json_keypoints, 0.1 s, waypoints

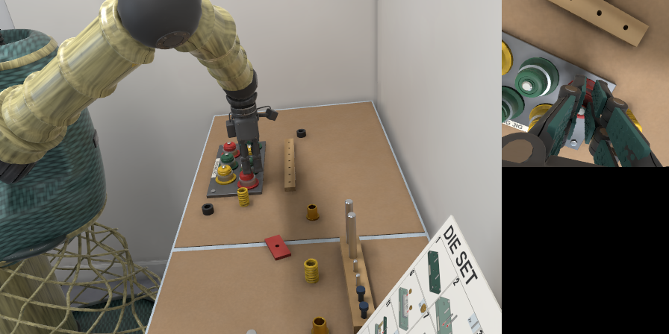R 582 -101 68, 0 0 -100, -10 -99 0, 11. Base. Camera 447 -1187 676, 10 87 -49, 97 -19 -13
{"arm": {"points": [581.9, -101.7, 187.5, 583.4, -85.9, 67.6, 580.2, -116.4, 67.5]}, "base": [0.0, 0.0, 0.000]}

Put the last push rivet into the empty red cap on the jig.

{"arm": {"points": [581.9, -101.1, 187.6, 584.2, -80.5, 67.7, 580.0, -121.1, 67.6]}, "base": [0.1, 0.0, 0.000]}
